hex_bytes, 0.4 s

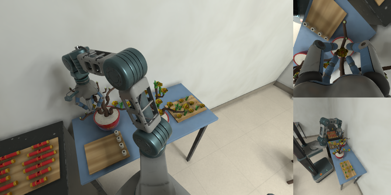R -286 550 510, 0 100 0, -34 0 94, 42, tips 0 -31 158, 30 0 158, 0 31 157, -30 0 157. Base. Head -45 44. Camera 789, 0 69 72, 100 0 0

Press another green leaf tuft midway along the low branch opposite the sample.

84662452F79A855836BC4800800800800800800800800800800800800800800800800800
